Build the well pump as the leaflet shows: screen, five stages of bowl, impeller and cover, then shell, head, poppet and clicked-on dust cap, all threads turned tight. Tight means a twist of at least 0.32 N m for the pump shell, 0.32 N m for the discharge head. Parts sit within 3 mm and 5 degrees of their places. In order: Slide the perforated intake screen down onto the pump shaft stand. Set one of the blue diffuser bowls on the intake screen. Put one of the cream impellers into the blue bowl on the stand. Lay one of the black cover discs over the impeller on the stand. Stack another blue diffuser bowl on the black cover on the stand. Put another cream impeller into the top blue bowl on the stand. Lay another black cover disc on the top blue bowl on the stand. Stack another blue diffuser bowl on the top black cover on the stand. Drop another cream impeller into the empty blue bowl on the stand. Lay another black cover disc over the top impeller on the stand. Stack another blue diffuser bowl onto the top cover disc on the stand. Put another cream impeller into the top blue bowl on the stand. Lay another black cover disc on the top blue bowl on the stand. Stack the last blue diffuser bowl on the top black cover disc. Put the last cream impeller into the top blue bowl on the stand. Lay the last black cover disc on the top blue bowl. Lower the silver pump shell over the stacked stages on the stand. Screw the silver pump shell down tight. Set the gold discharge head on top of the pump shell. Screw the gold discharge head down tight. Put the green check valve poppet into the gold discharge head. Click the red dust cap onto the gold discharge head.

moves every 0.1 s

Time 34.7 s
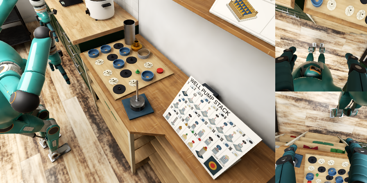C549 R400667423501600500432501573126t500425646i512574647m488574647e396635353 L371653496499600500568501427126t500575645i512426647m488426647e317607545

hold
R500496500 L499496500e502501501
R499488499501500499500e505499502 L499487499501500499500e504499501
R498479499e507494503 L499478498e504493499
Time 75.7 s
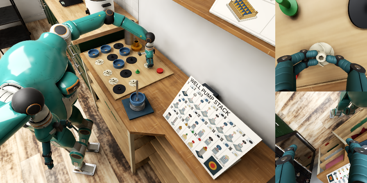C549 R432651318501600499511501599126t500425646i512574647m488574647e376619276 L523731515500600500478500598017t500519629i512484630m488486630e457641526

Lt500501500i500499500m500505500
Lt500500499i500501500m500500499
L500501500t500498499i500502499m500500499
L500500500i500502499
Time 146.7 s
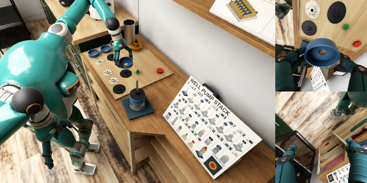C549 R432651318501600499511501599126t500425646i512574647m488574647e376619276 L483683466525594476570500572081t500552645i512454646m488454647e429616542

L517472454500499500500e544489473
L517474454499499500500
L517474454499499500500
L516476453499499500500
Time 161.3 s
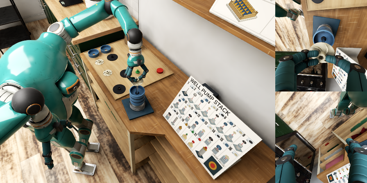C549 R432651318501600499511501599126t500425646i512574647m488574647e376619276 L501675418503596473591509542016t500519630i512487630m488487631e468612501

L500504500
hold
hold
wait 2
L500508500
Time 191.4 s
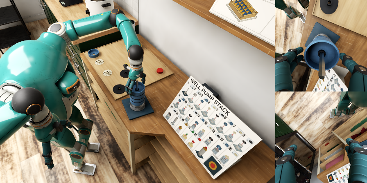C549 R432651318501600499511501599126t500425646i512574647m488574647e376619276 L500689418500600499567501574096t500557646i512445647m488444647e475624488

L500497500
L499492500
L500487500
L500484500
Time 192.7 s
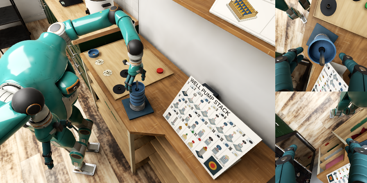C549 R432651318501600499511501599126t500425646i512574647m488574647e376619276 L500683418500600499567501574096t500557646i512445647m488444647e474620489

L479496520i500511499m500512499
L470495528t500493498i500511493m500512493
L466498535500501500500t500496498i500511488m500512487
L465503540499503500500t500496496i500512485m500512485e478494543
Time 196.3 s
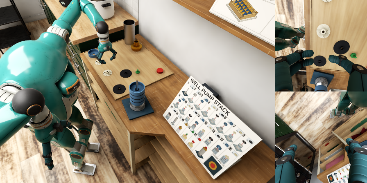C549 R432651318501600499511501599126t500425646i512574647m488574647e376619276 L452697485501600491584503555035t500527630i512475630m488475630e410630552

L490505515e476514506
L491504514500501500500e479510504
L492504513500502500500e478506504
L489506518499503500500e470508503
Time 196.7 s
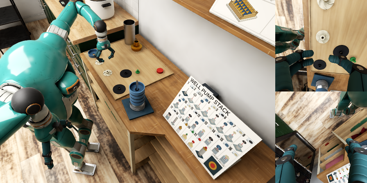C549 R432651318501600499511501599126t500425646i512574647m488574647e376619276 L449699490502600491585504553035t500527630i512475630m488475630e400635554

L481510530499504500500e452520503
L475512539499504499500e437531499
L472514543499505499500e435532492
L471516544499506500500e436526487
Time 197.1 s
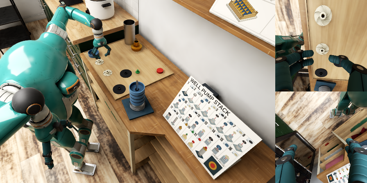C549 R432651318500600499511501599126t500425646i512574647m488574647e376619276 L439704506501599488588505547035t500527630i512475630m488475630e375646554

L472514543499506500500
L473517542499506500500
L476521538499505500500
L481525530500504500500
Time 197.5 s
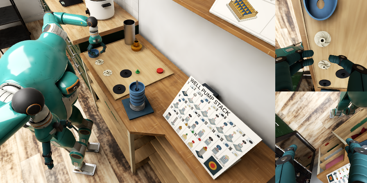C549 R432651318501600499511501599126t500425646i512574647m488574647e376619276 L428711524501599485592505540035t500527630i512475630m488475630e354653546

L490525517
L497521506
L500511501
L500503499
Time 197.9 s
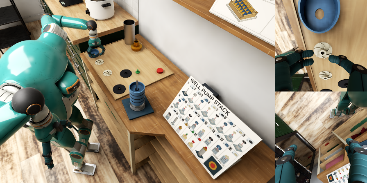C549 R432651318501600499511501599126t500425646i512574647m488574647e376619276 L425720529500599485592505538035t500527630i512475630m488475630e351655544

L500500499
hold
hold
L502505497
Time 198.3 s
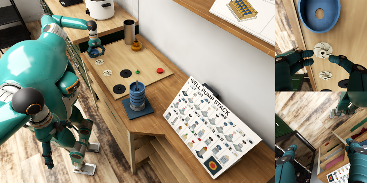C549 R432651318501600499511501599126t500425646i512574647m488574647e376619276 L425720529500599485592505538035t500527630i512475630m488475630e351655544

L504510495
L505516492
L505520492
L504520495
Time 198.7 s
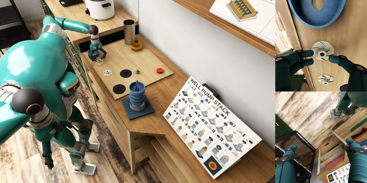C549 R432651318501600499511501599126t500425646i512574647m488574647e376619276 L427727525500599485592505538035t500527630i512475630m488475630e354658545

L502516498
L500509499
L500503500
hold
L500501500
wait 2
Lt500496500i500505500m500505500
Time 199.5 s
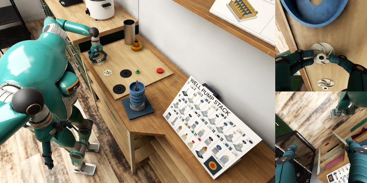C549 R432651318501600499511501599126t500425646i512574647m488574647e376619276 L428730525501599486592505538035t500526629i512475630m488475630e355660545

hold
Lm500505500
Lt500497500i500504500m500505500
Li500504500m500505500
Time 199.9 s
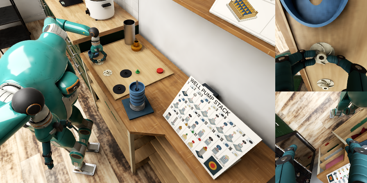C549 R432651318501600499511501599126t500425646i512574647m488574647e376619276 L428730525501599486592505538026t500523629i512479630m488480630e355660545

Lt500497500i500504500m500505500
Lt500497500i500504501m500505500
Lt500496500i500504501m500505500
Lt500496500i500504501m500505500
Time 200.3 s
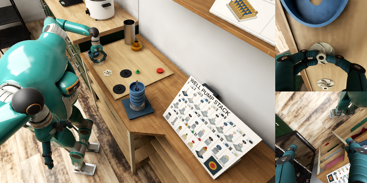C549 R432651318501600499511501599126t500425646i512574647m488574647e376619276 L427730525500599486592505538018t500519629i512484630m488486630e355660545

Lt500501500i500500501m500500499
Lt500499498i500501499m500500499
Lt500498498i500501499m500501499
hold
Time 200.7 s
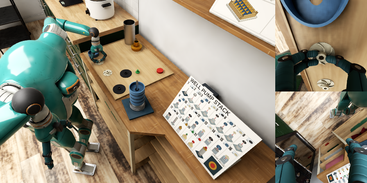C549 R432651318501600499511501599126t500425646i512574647m488574647e376619276 L427730525500599486592505538016t500519629i512485630m488487630e355660545

Lt500497499i500502499m500502499e497512495
Li500503500e495522491
L500499500m500502500e495521491
L500495500t500497499e498509496
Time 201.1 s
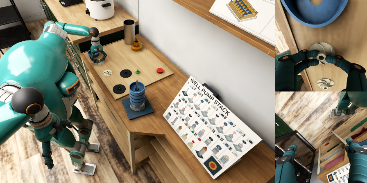C549 R432651318501600499511501599126t500425646i512574647m488574647e376619276 L427730525501599485592505538015t500519629i512485630m488488630e353667542

L500489500i500503499e499500500
L500480500t500496499m500502499
L502472497
L508467487499498500500
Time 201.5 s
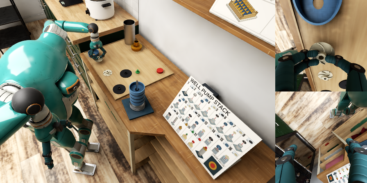C549 R432651318501600499511501599126t500425646i512574647m488574647e376619276 L428721524501599486592505538015t500518629i512485631m488488630e353665543

L517466477499496500500
L524470467500494500500
L528475461500493500500
L529478458499493500500
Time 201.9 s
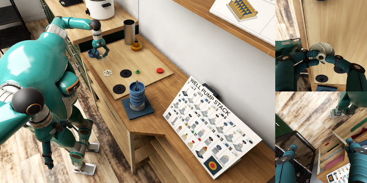C549 R432651318501600499511501599126t500425646i512574647m488574647e376619276 L438708509502599486588505546015t500518629i512485631m488488630e368662549

L530478458499493500500
L529478458499493500500
L529477458499493500500e566471506
L528478460499493500500t500497499i500504498
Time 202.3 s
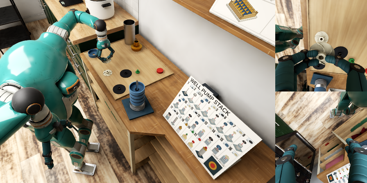C549 R432651318501600499511501599126t500425646i512574647m488574647e376619276 L449700494503599486584505554015t500518629i512485631m488488630e395653554

L526480463499493500500
L520484471499494500500
L515489479499496500500e528463492
Re501502499 L512492484499497500500e521486493
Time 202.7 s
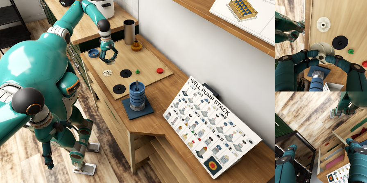C549 R432651318501600499511501599126t500425646i512574647m488574647e377620276 L458693480504599487579505561015t500518629i512485631m488488630e413632551

Re501502499 L511492485499497500500e523508495
Re498497501 L512491484499497500500e526523495
L515489479499497500500e538539489
L520485471499496500500e552544478
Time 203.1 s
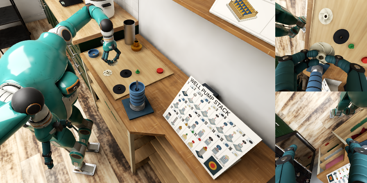C549 R432651318501600499511501599126t500425646i512574647m488574647e376619276 L462689474505599486576505565015t500518629i512485631m488488630e426641548

L525481464500494500500e560533469
L528478460500493499500e559511463
L529477458500493500500e554494461
L529477458500493500500e546482462
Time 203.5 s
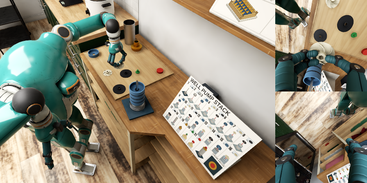C549 R432651318500600499511501599126t500425646i512574647m488574647e376619276 L474681457506599487569506572015t500518629i512485631m488488630e450648533

L529477458500493499500e540476462
L529478459500493499500e534476461
L529481458499493500500e530479460
L530484457499495499500e526478459
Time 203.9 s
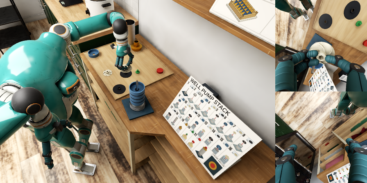C549 R432651318501600499511501599126t500425646i512574647m488574647e376619276 L488671437507599488561505579015t500518629i512485631m488488630e465638515

L530491457499496499500e523486458
L529493460
L524498466500499500500
L517501475
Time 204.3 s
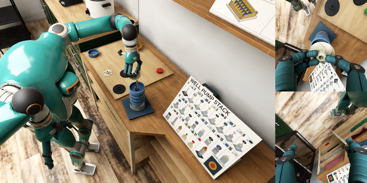C549 R432651318501600499511501599126t500425646i512574647m488574647e376619276 L498669422508599488558505581015t500518629i512485631m488488630e474634497

L511501484
L505500493499500499500
hold
L500500500
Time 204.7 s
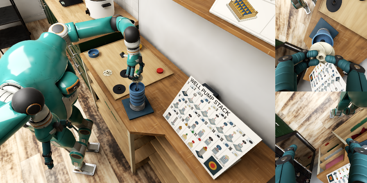C549 R432651318501600499511501599126t500425646i512574647m488574647e376619276 L501669418508599488558505581015t500518629i512485631m488488630e475634493

hold
hold
hold
L500504500499498499500
L501508500498496499500
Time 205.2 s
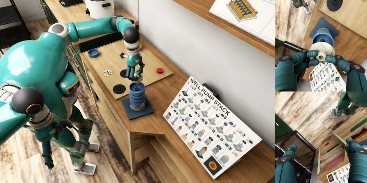C549 R432651318501600499511501599126t500425646i512574647m488574647e376619276 L501671417509599487557506582015t500518629i512485631m488488630e475634493

L501510500498496499500
L501510500498497499500
L500509500
L500507500
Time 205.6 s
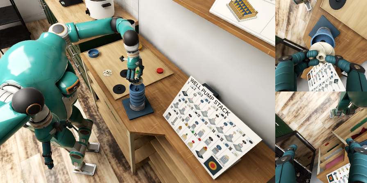C549 R432651318501600499511501599126t500425646i512574647m488574647e376619276 L501675417511598485554507584015t500518629i512485631m488488630e475637495

L500506500
L500506500
L500504500
hold
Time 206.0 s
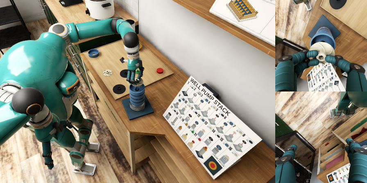C549 R432651318501600499511501599126t500425646i512574647m488574647e376619276 L501677417511598485554507584015t500518629i512485631m488488630e474638495

Lt500497499i500505497
hold
L500501501
hold
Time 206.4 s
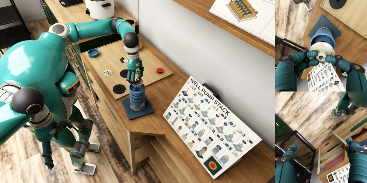C549 R432651318501600499511501599126t500425646i512574647m488574647e376619276 L501677417511598485554507584015t500518630i512485630m488488630e474638495

hold
hold
L500506500
L500514500
L499521500
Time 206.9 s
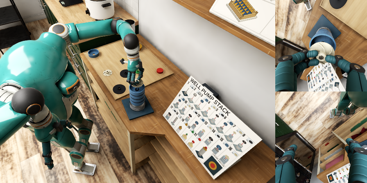C549 R432651318501600499511501599126t500425646i512574647m488574647e376619276 L501678417511598485554507584015t500518630i512485630m488488630e474640495

L499524501
L500521501
L500516501
L500508501
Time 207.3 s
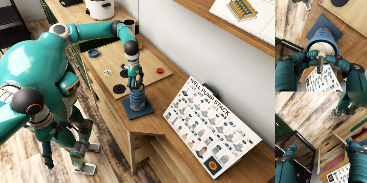C549 R432651318501600499511501599126t500425646i512574647m488574647e376619276 L501687417511598485554507584015t500518630i512485630m488488630e474644496

L499504500
hold
hold
hold
Lt500499500i500502499m500501500
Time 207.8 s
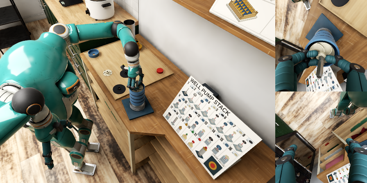C549 R432651318501600499511501599126t500425646i512574647m488574647e376619276 L501689417511598485554507584015t500518630i512485630m488488630e474645496

Lt500499500i500501500m500500501
L500500501t500502500i500498500m500498500
Lt500503500i500497500m500497500
Lt500504500i500496500m500496500
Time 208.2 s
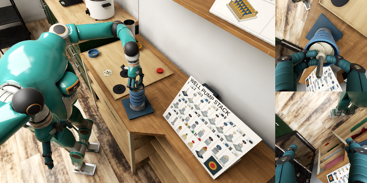C549 R432651318501600499511501599126t500425646i512574647m488574647e376619276 L501689417511598485554507584018t500520630i512483631m488487630e474645496

Lt500506500i500494500m500490500
Lt500504500
Lm500494500
hold
